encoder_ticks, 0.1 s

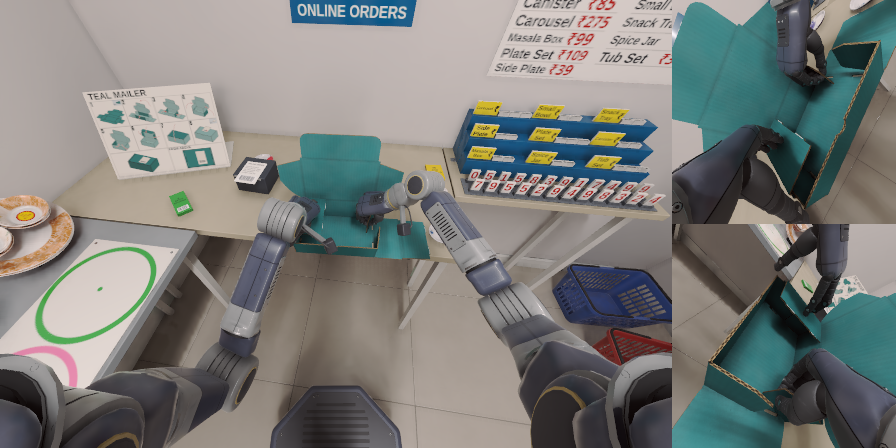R joints 27 49 -53 70 61 -70 -61, 592 -100 896, 23 -6 -97, 24 97 0, 0, tips 13 39 123, 17 52 122, 2 50 124, -12 51 120, -28 53 109. L joints -8 24 -15 102 -8 -82 -12, 535 91 945, 21 29 -93, -88 46 -6, 96, tips 15 10 124, 21 -105 124, 3 -103 125, -12 -104 122, -28 -103 103. Torso joints 613. Base. Head 0 50. Camera 109 -1 1470, 64 0 -77, 0 -100 0
2358,2600,1449,2844,2740,1254,1359,0,13,39,123,17,52,122,2,50,124,-12,51,120,-28,53,109,1960,2319,1879,3204,1958,1115,1907,96,15,10,124,21,-105,124,3,-103,125,-12,-104,122,-28,-103,103,613,0,0,2048,2047,2618

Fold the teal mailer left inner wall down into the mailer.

2356,2598,1449,2836,2741,1256,1355,0,13,60,114,20,38,115,5,40,119,-12,51,120,-28,53,109,1934,2307,1867,3209,1886,1111,1981,96,15,8,125,21,-101,126,4,-101,126,-12,-102,122,-28,-102,104,613,0,0,2048,2047,2617
